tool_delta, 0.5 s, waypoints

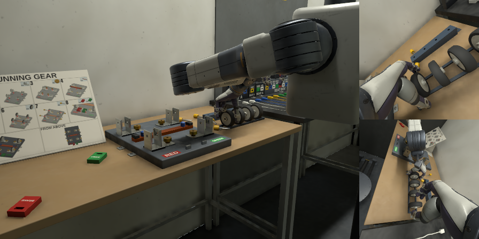R 417 163 1232, 0 100 0, -98 0 -20, 40, tips 15 19 124, 24 74 126, 6 74 125, -10 40 66, -22 39 59. L 202 300 1161, 0 100 0, 62 0 -79, 90, tips 15 6 125, 24 -99 126, 6 -100 125, -10 -41 66, -21 -39 59. Base. Camera 1164, -1 25 97, 100 2 0

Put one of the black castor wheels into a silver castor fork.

R500500500500500500501t500500500i500500500m500500500r500500500l501500500 L500500502500500500491t500495500i500504500m500505500r500500499l500500500
